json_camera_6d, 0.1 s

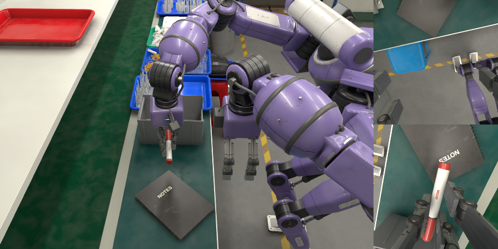R -56 60 956, 0 74 67, -100 5 -6, 16. L 122 83 789, -1 74 67, 2 -67 74, 128. Camera 842, 1 -74 -67
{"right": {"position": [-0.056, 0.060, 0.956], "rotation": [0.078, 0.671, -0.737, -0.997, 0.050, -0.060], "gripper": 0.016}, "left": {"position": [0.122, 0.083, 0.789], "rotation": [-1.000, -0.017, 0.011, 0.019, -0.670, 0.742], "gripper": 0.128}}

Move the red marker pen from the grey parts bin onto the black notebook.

{"right": {"position": [-0.048, 0.103, 0.930], "rotation": [0.103, 0.667, -0.738, -0.995, 0.061, -0.083], "gripper": 0.011}, "left": {"position": [0.122, 0.083, 0.789], "rotation": [-1.000, -0.017, 0.011, 0.019, -0.672, 0.741], "gripper": 0.128}}
